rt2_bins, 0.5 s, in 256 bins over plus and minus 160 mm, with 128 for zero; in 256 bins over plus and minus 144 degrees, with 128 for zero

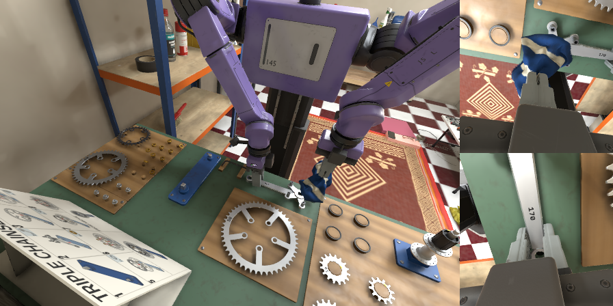R 342 11 11, -1 15 -99, 100 5 0, 21. L 333 187 138, -12 0 -99, 1 -100 0, 3. Base. Camera 840 99 546, -70 -28 -65, -43 90 8

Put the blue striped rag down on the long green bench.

0 128 128 128 128 128 128 140 175 116 135 128 127 128 241 128 128 128
